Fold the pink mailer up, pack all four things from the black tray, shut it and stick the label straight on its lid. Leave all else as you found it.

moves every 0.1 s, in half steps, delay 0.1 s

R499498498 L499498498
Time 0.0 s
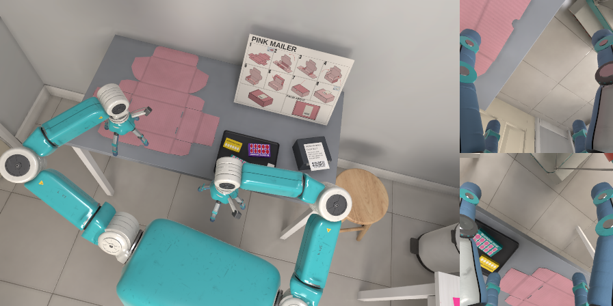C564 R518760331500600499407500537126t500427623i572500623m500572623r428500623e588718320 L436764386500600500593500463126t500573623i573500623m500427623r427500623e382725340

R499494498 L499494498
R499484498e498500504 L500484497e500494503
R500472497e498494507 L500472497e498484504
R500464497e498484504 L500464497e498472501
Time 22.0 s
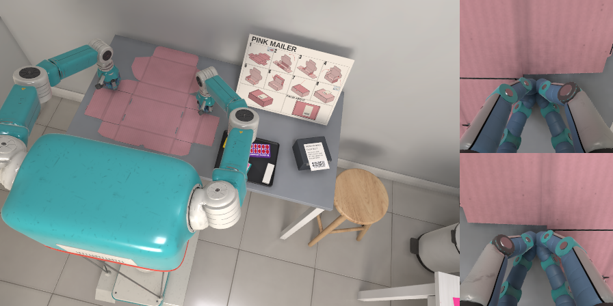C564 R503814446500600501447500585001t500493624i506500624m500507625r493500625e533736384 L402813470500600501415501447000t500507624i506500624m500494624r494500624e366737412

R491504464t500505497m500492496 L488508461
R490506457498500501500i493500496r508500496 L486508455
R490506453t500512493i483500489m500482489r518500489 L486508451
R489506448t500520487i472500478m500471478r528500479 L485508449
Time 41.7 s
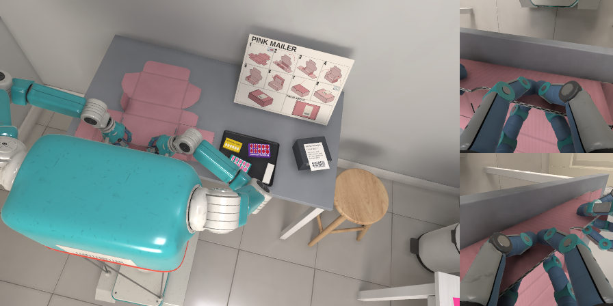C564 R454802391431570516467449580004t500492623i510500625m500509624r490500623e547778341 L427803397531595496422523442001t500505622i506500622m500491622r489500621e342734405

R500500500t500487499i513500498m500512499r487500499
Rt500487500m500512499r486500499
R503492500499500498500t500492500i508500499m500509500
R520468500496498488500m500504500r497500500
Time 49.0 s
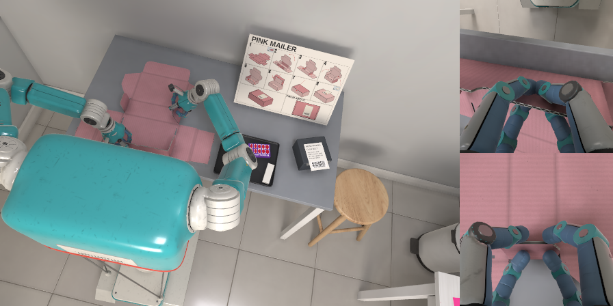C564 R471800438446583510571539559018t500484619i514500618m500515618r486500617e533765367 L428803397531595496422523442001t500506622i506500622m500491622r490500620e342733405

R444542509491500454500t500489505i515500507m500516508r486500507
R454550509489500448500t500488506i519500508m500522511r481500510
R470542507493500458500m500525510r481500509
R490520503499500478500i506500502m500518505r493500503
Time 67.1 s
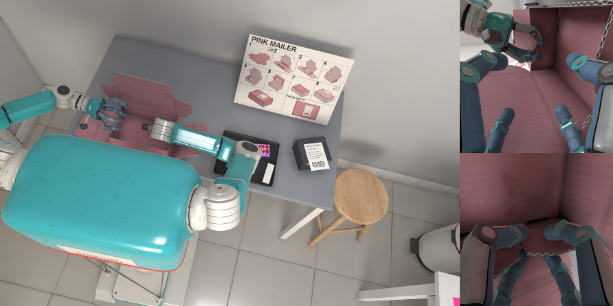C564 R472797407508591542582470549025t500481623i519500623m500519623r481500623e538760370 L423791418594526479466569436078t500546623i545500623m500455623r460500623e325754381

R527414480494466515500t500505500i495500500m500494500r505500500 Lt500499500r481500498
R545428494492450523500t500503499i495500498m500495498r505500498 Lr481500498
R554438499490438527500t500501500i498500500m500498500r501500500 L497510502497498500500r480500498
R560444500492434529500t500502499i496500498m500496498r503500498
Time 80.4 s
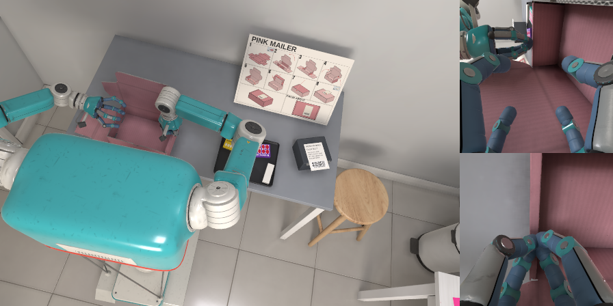C564 R472793406499600500447499585000t500495622i506500624m500505623r494500623e538746379 L421788418594526479466568435063t500539623i538500623m500462623r463500623e323753380

R407472429507500532500t500481501i518500500m500519500r482500500 L391502511501502504500t500477491i467500485m500533485r533500485
R410482433507500532500m500517502r484500502 L392506513501500504500t500500502i503500503m500497503r497500503
R448490457504500522500t500492501 L398512511502500503500t500499505i505500508m500495508r495500508
R482494483 L400522507502502503500t500500506i505500509m500496509r495500509e484506469
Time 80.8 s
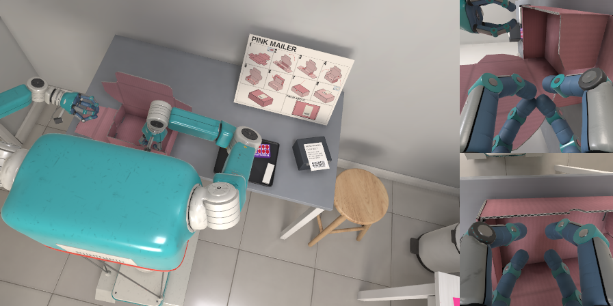C564 R454788392477597505449483584032t500477622i522500623m500522623r478500623e535752376 L399789421593530479464568436020t500520619i513500617m500487617r488500617e316747374

L402534503501500504500t500493502i501500503m500501503r498500503e491516472
L404548499501500504500t500496501i496500501m500503501r503500501e496512481
L408550497501500504500t500498499i498500499m500502499r502500499e500508493
L415548496t500490495i484500493m500515493r516500493e504510499
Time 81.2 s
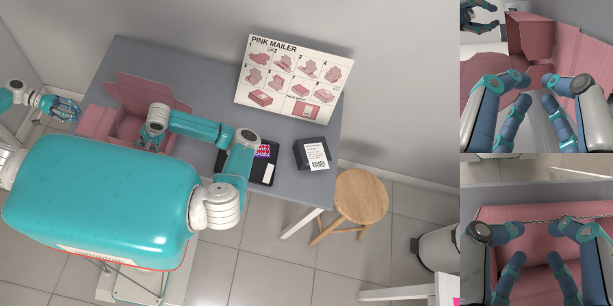C564 R453788391475597505449482584036t500475623i525500623m500525623r475500623e535753376 L377797421592533479461567436018t500516623i516500623m500484623r484500623e313749369

L449528498501500502500t500498500i498500500m500502500r502500500
L484508499t500494498i491500496m500509496r509500496
Lt500489494i484500490m500516490r515500490
Lt500502501i504500502m500496502r495500502
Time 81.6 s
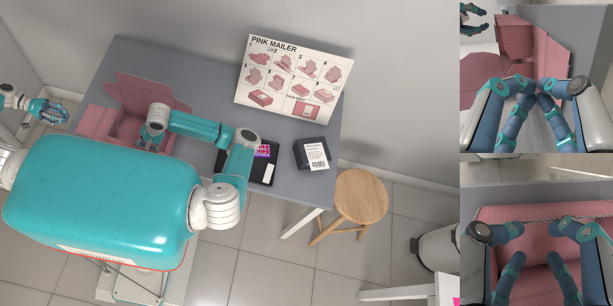C564 R453788392475597505449482584036t500475623i525500623m500525623r475500623e535753376 L368803421592534479461567437005t500510621i508500620m500492620r492500620e314750369

R499504498 Lt500505503
R497530492500504500500 Lr493500504
R495556486500508500500
R492564489 Lm500498501
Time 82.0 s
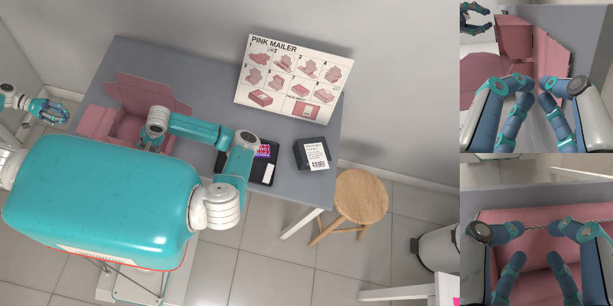C564 R452795390475597506452483586036t500475623i525500623m500525623r475500623e535757373 L368803421592534479461567437012t500513623i513500623m500487623r487500623e314750369

R488554497t500503500i496500500m500496500r504500500
R493532500t500504500i495500500m500495500r505500500
Rt500504500r505500500
Rt500504500i495500500m500495500r505500500
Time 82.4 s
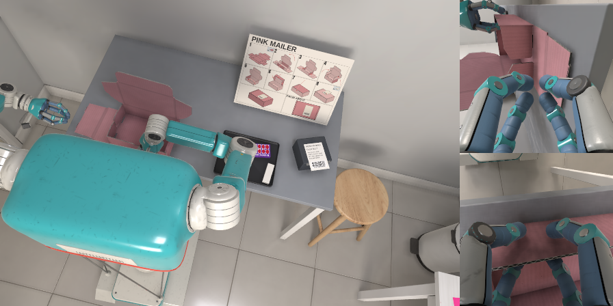C564 R451802390475597506452483586030t500478623i521500623m500522623r479500623e534760371 L368803421592534479461567437014t500514623i513500623m500486623r487500623e314750369

Rt500504500i495500500m500495500r505500500
Rt500504500i495500500m500495500r505500500 L499498498
Rt500504500i495500500m500495500r506500500
Rt500504501i495500500m500495500r506500500
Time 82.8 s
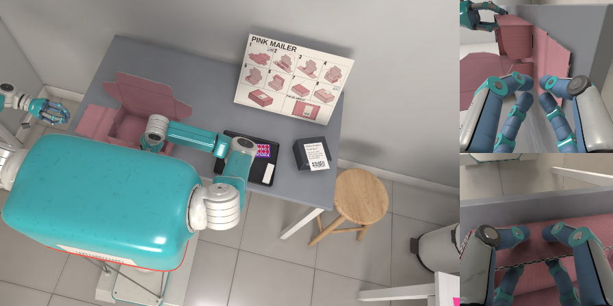C564 R451802390475597506452483586020t500483623i516500623m500516623r484500623e534760371 L368803421592534479461567437014t500514623i513500623m500486623r487500623e314750369

Rt500504501i495500500m500495500r506500500
Rt500505500i495500500m500495500r506500500
Rt500506500i495500500m500494500r506500500
R499498498t500506500i494500500m500494500r507500500
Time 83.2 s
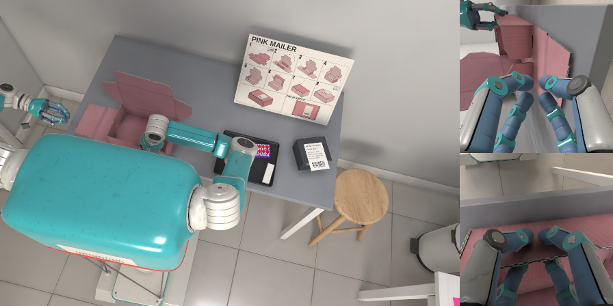C564 R451802390475597506452483586008t500489623i511500624m500511624r490500624e534760371 L368803421592534479461567437014t500514623i513500623m500486623r487500623e314750369

Rt500506500i499500500m500494500r502500499
Rt500505497i491500495m500492495r510500494
Rt500513491i480500486m500480486r522500485
Rt500520484i471500476m500471475r531500475
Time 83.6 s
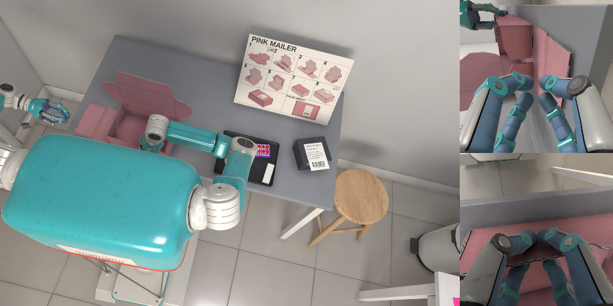C564 R451802390475597506452483586003t500491623i509500623m500508623r492500624e534760371 L368803421592534479461567437014t500514623i513500623m500486623r487500623e314750369

Rt500520484i470500476m500471475r531500474
R499504498t500519486i472500478m500472477
R500506500r530500476 L509498496
R502484503494500502500 L559498476500496500500
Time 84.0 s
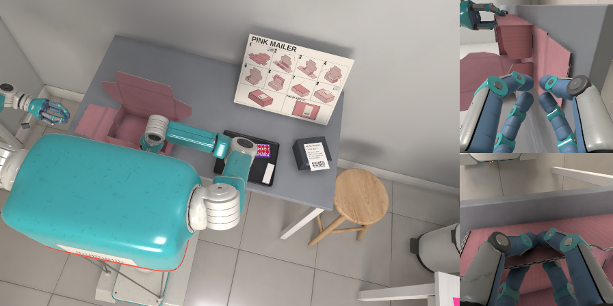C564 R451803390475597506452482586001t500492622i508500622m500507623r493500623e534760371 L368803421592534479461567437014t500514623i513500623m500486623r487500623e314750369

R505458506485500504500 L603496458500492500500
R522434509481498504500 L579494466500494500500
R540424510481496504500 L529496488500496500500
R548418514479494506500 L503498498
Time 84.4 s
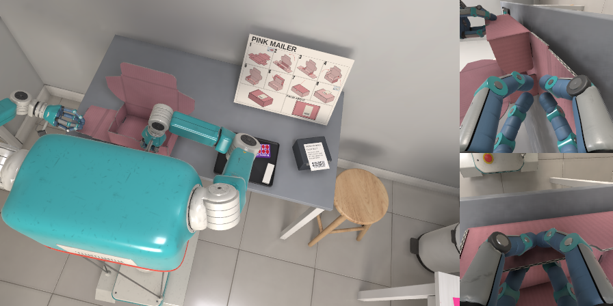C564 R454793391473596495452491587001t500493622i508500622m500507623r493500623e535757373 L383802415592534482463567435014t500514623i513500623m500486623r487500623e312752364

R548420511479492506500 L500500497
R550420510479492506500 L501510492
R544426509481494504500 L504518485
R526452505488496504500 L503512488e502502499
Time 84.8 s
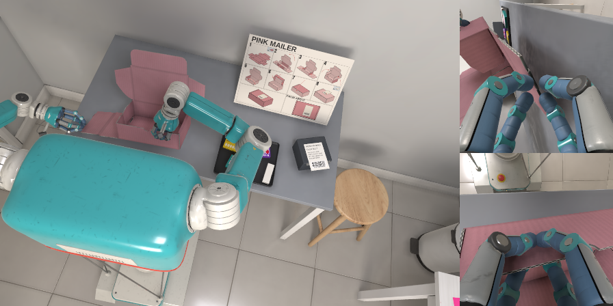C564 R465776394470593479447502585001t500493622i508500622m500507623r493500623e542749375 L384804414592534483463566435014t500513623i513500623m500486623r487500623e312752363

R508482501
L499498498
R499498498
L499498496
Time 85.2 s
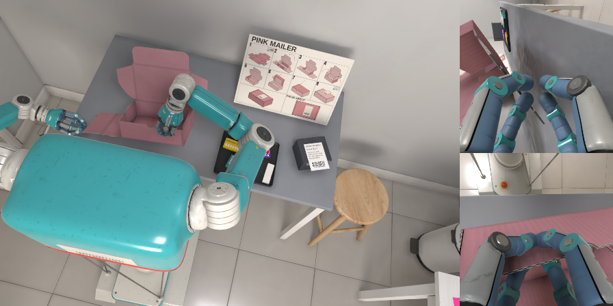C564 R467772394469592475446505584001t500493622i508500622m500507623r493500623e544746376 L384806413592534483463567435014t500513623i513500623m500486623r487500623e312752363

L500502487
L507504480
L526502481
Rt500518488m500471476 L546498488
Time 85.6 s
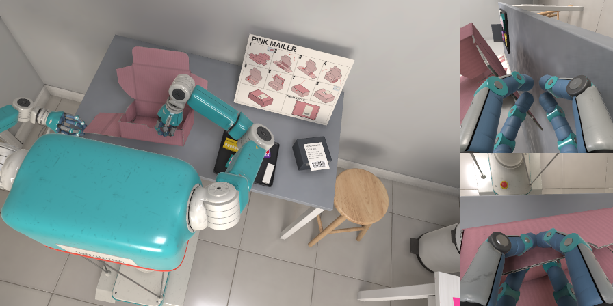C564 R467772394469592475446505584001t500493622i508500622m500507623r493500623e544746376 L385807410592534483463567435014t500513623i513500623m500486623r487500623e312753361

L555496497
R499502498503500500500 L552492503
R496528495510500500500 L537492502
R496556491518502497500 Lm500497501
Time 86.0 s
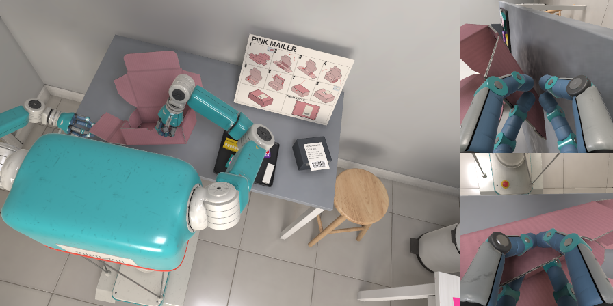C564 R467773394470592476446504584001t500493622i507500622m500507623r493500623e544746376 L396806410593534483464567435011t500513623i513500623m500489622r487500623e314755362

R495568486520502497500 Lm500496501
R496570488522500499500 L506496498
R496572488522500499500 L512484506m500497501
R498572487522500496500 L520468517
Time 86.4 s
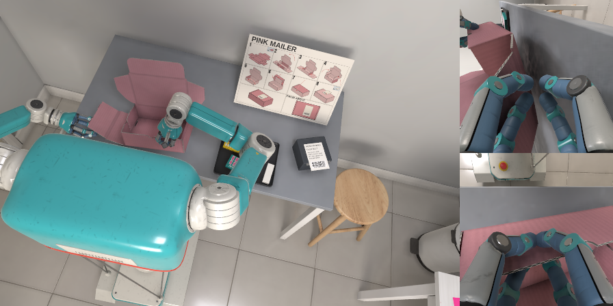C564 R467789392472596490446493584001t500493622i508500622m500507623r493500623e546752371 L397806410593534483464567435014t500513623i513500623m500486623r487500623e315756363

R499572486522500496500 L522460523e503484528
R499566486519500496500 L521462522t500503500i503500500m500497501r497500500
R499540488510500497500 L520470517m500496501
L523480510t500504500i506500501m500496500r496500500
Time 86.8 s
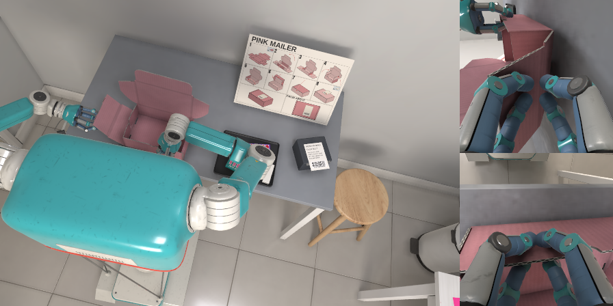C564 R466803390474597504446482582001t500492622i508500622m500507623r493500623e548760365 L402798415592534483464567435017t500515623i513500623m500485624r486500623e315753368

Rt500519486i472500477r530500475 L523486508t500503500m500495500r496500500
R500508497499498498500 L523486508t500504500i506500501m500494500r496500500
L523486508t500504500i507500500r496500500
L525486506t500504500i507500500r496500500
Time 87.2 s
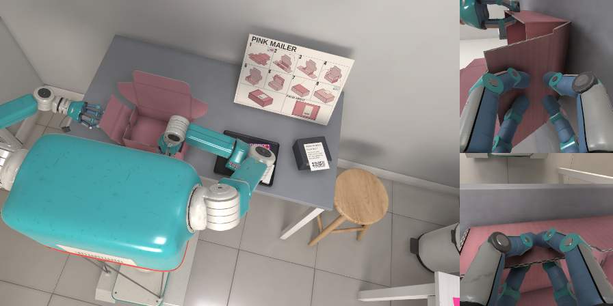C564 R466803390474596506446481582001t500493622i508500622m500507623r494500623e548760364 L407795417592534483464567435026t500519623i518500623m500480623r481500623e317753371

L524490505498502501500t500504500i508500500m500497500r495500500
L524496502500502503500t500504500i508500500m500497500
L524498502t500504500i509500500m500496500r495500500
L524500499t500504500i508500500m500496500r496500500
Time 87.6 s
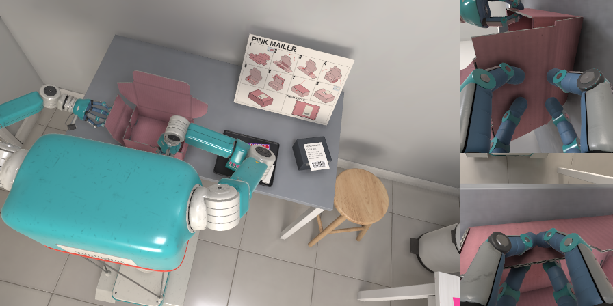C564 R466803390474596506446481582001t500493622i508500622m500507623r494500623e548760364 L412794418592535482462566435035t500525623i527500622m500476623r476500623e320754374

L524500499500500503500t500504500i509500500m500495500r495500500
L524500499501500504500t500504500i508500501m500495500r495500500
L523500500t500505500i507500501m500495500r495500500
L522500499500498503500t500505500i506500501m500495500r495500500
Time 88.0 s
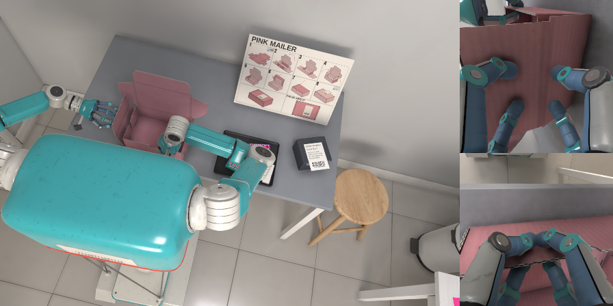C564 R466803390474596506446481582001t500493622i508500622m500507623r494500623e548760364 L417795418591537483461566436044t500529623i534500622m500471623r471500623e321754376

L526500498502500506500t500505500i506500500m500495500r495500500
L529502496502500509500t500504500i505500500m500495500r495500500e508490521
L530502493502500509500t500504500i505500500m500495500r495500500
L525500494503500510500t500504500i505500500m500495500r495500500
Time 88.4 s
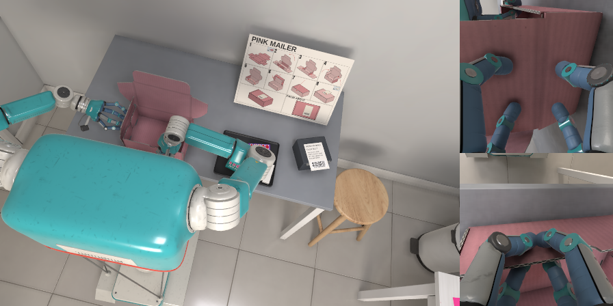C564 R466803390474596506446481582001t500493622i508500622m500507623r494500623e548760364 L423796418589542483458564436057t500535623i540500623m500465623r465500623e324753380

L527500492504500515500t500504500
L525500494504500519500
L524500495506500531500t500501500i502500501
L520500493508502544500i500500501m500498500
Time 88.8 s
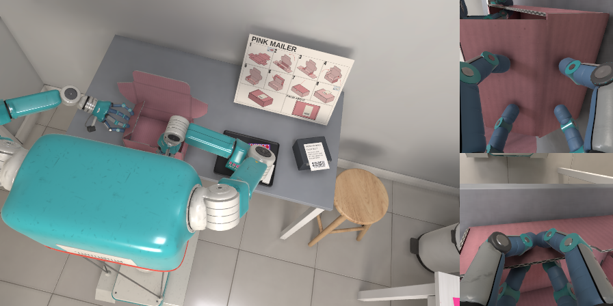C564 R466803390474596506446481582001t500493622i508500622m500507623r494500623e548760364 L428796417584552485451561437062t500539623i543500623m500463623r462500623e325750385

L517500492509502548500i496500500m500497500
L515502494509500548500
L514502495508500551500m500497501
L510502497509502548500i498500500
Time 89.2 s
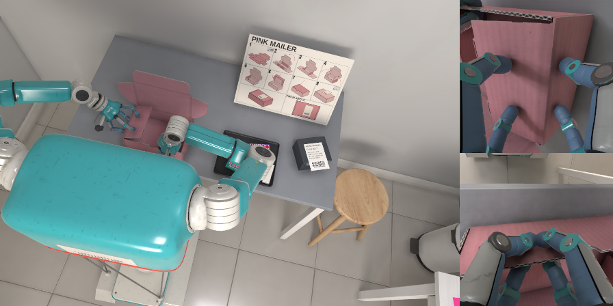C564 R466803390474596506446481582001t500493622i508500622m500507623r494500623e548760364 L430797416561578489433544441064t500539623i540500623m500462622r462500623e331736398

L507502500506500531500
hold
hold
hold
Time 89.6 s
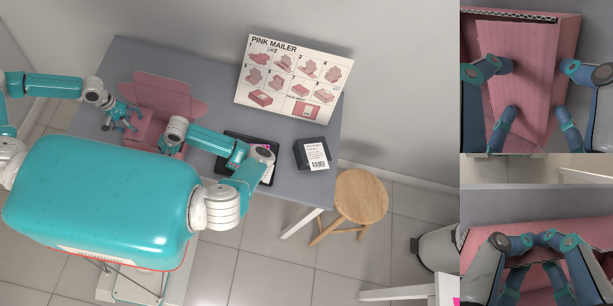C564 R466803390474596506446481582001t500493622i508500622m500507623r494500623e548760364 L431797416546588492426534442065t500539623i539500623m500460623r462500623e339731404

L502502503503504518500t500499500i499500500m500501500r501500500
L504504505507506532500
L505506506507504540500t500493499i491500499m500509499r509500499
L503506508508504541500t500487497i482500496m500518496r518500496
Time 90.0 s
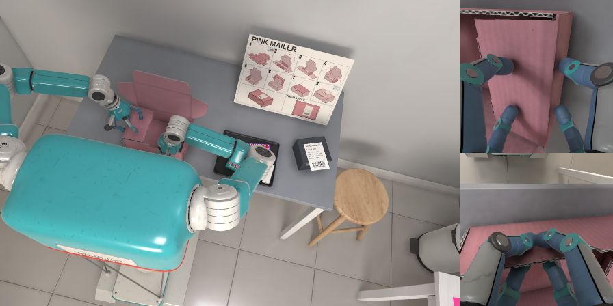C564 R466803390474596506446481582001t500493622i508500622m500507623r494500623e548760364 L432798417532594494420524445063t500538623i538500623m500461623r462500623e344730407

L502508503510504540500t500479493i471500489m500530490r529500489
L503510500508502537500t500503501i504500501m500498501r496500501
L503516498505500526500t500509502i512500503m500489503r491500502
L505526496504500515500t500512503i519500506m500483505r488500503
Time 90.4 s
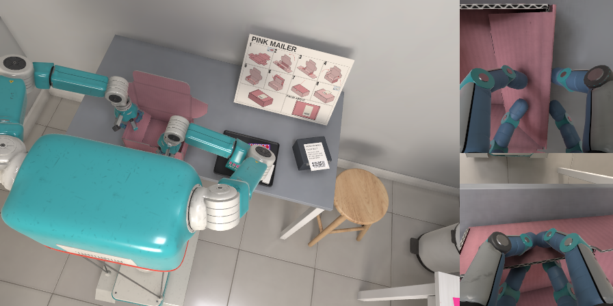C564 R466803390474596506446481582001t500493622i508500622m500507623r494500623e548760364 L432800418505600499415504447039t500529622i524500620m500476620r472500621e359727413

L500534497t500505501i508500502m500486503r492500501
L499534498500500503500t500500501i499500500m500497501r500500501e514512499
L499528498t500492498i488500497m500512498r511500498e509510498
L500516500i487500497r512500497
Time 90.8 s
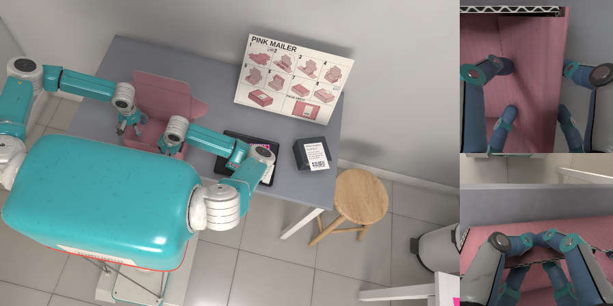C564 R466803390474596506446481582001t500493622i508500622m500507623r494500623e548760364 L432806418500600500415500447061t500536624i537500623m500462624r463500624e364729414

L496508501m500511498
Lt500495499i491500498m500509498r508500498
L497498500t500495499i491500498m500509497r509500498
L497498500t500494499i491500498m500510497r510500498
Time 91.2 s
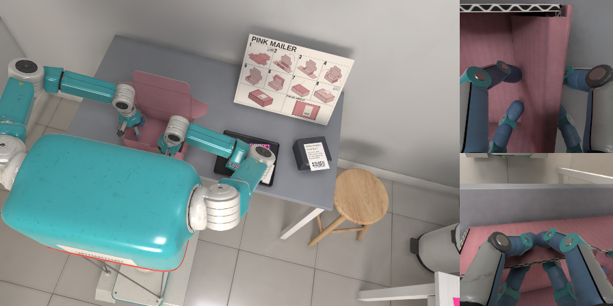C564 R466803390474596506446481582001t500493622i508500622m500507623r494500623e548760364 L431808418500600500415500447041t500528621i526500621m500474622r473500621e364730413

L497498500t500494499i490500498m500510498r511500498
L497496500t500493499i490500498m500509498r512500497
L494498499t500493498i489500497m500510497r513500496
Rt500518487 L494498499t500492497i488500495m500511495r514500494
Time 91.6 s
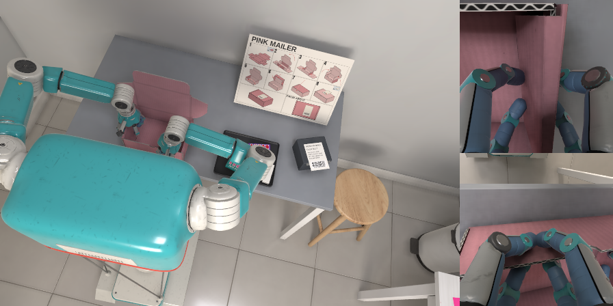C564 R466803390474596506446481582001t500493622i508500622m500507623r494500623e548760364 L431808418500600500415500447035t500525622i524500622m500477622r475500622e364730413

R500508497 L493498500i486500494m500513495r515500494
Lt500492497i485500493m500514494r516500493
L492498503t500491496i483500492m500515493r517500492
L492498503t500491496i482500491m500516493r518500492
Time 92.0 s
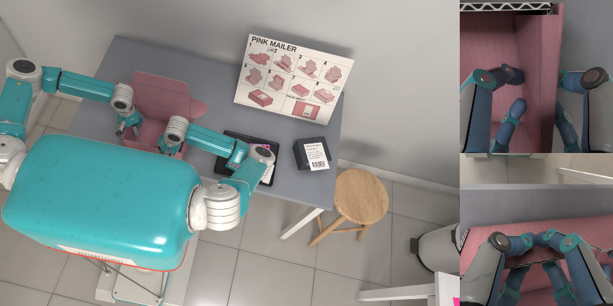C564 R466803390474596506446481582001t500493622i508500622m500507623r493500623e548760364 L431808418501600500415500447033t500524621i524500622m500477621r476500622e363730413

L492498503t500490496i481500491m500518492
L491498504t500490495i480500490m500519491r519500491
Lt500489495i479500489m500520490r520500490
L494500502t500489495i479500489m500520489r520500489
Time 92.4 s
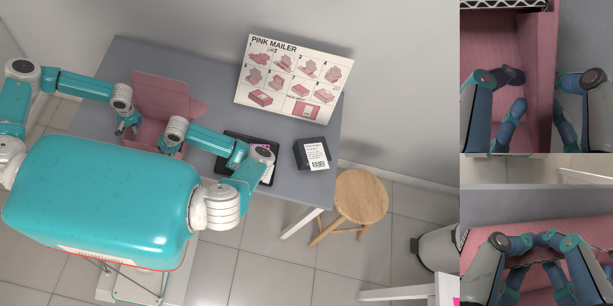C564 R466803390474596505445481582001t500493622i508500622m500507623r493500623e548760364 L430808418501600500415501447027t500520620i521500621m500480621r479500621e362730413

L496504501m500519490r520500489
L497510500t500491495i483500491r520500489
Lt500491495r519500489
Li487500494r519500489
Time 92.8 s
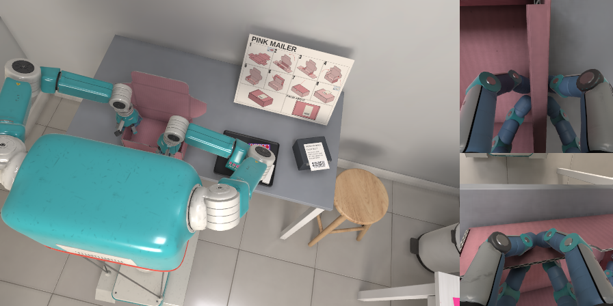C564 R466803390474596505445481581001t500493622i508500622m500507623r493500623e548760364 L429809419500600500415500447015t500516618i513500617m500488617r484500619e362730413

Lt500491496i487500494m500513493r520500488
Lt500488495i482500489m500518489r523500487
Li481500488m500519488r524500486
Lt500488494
